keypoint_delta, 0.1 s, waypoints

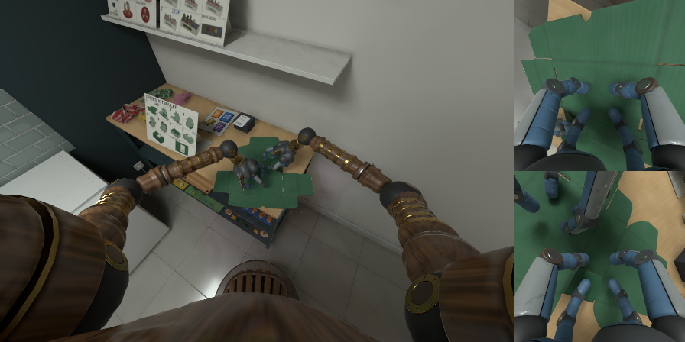R 88 800 624, -51 85 13, 26 1 96, 60, tips 0 -40 179, 40 0 179, 0 39 179, -39 1 179. L 2 825 508, 45 89 -4, -68 32 -66, 58, tips 0 38 178, 39 0 179, 0 -40 179, -39 1 178. Base. Head 5 55. Camera 858, 0 82 57, 100 0 0

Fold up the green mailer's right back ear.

R534463492500500506498500497t500500500i500500500m500500500r500500500 L502510498488506491511494513t500516504i501500500m500500500r486498504 B500500501 E499500
